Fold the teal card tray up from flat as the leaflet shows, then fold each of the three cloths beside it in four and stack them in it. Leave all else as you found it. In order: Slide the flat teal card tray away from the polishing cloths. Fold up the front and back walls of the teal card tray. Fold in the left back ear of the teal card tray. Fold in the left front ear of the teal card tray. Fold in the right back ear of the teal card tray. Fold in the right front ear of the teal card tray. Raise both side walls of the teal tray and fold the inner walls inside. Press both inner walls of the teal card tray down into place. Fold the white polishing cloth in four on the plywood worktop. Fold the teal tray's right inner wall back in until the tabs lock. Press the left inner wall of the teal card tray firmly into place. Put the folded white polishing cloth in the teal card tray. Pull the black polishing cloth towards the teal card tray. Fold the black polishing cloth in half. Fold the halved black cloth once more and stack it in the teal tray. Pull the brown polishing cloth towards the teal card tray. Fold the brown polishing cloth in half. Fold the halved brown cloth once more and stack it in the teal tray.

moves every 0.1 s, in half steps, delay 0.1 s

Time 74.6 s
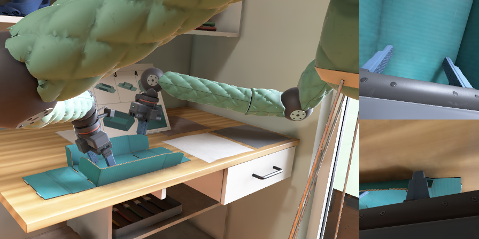C515 R473599543484598486572521566000e608556547 L454604490528593526567500426100e454519355

R529500472
R527500467
R523500465
R518500462
R510498460
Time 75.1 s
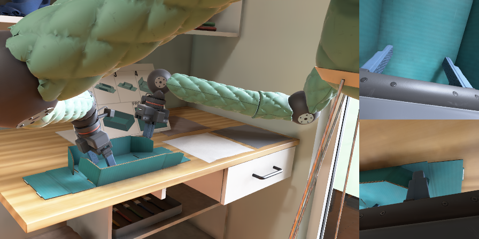C515 R479599535484598486572521566000e613558546 L454604490528593526567500426100e454519355

R502498458
R494498460
R488498464
R482496465
R476496469
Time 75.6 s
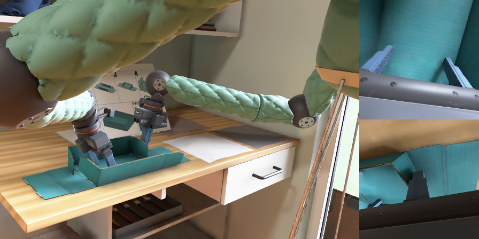C515 R477599524484598486572521566000e612561541 L454604490528593526567500426100e454519355

R473496474
R469496477
R468498483
R467498489
R471496495
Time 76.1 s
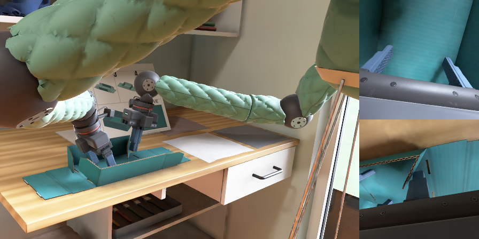C515 R469599518484598486572521566000e604560537 L454604490528593526567500426100e454519355

R478496499500500500500
R485496499
hold
hold
R502498501
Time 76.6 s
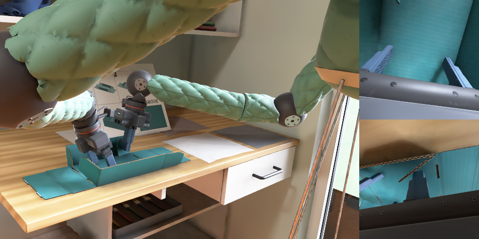C515 R464599518485598486572521566000e599559536 L454604490528593526567500426100e454519355

hold
hold
R515498501
R529498505
R543498509
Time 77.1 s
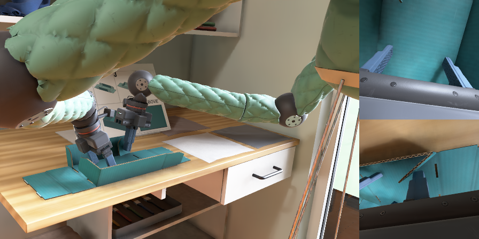C515 R466599518484598486572521566000e599559536 L454604490528592526567500426100e454519355

R551496514
R558498522
R561498526e548502526
R563498527
R564498525
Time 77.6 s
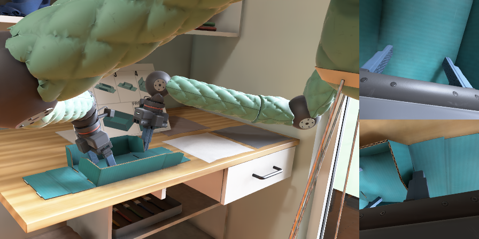C515 R480599523484598486572521566000e612561540 L454604490528593525567500426100e454519355

R567500516
R568498509
R570498501
R567498493
R566498483
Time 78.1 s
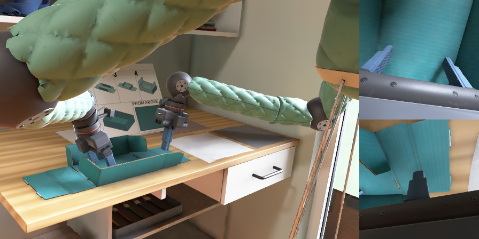C515 R497599526484598486572521566000e629563544 L454604490528593525567500426100e454519355

R558498472
R558500463
R554498459
R551498457
R544500453
